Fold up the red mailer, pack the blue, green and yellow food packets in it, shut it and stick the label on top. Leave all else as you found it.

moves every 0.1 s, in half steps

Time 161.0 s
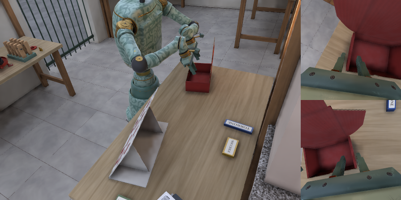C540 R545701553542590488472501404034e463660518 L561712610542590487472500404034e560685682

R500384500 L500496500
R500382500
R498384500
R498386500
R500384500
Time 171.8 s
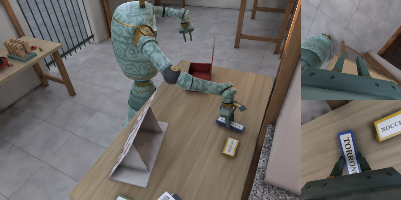C540 R579737469516598488437500423041e505660487 L551710677517599500597483484034e505668738

R401466554502528502500
R403466565504530504500
R412466575504530504500
R421466585502530504500
R427466592502530502500
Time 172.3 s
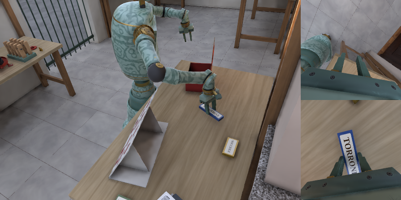C540 R556728489511598485418501442041e486649478 L551710677517599500597483484034e505668738

R437468598502530502500
R446468603502530504500
R456468607502528502500
R462470610500528502500
R468474612500530502500e551524515
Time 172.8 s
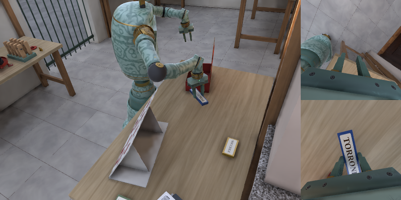C540 R544720516506599484406500466041e487648478 L551710677517599500597483484034e505668738

R476474617500530502500e571528524
R484474617500530502500e586532535
R491478619500530502500e601532550
R497480618498528502500
R505482618498528500500
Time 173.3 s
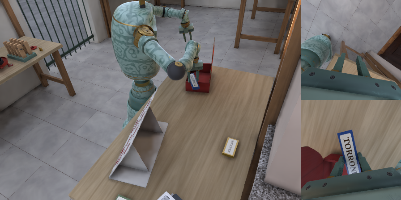C540 R542714547501598482400499492041e510656488 L551710677517599500597483484034e505668738

R513486617498530500500
R520490617498530500500
R532494612498530500500
R546504604498528500500
R557518583498526498500
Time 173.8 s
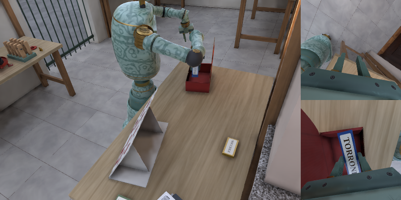C540 R550714577495598480402499519041e536655514 L551710677517599500597483484034e505668738

R555540559500522498500
R534580530e498564538
R511608509e479584519
R498600498e474574507
R498570496e478550503
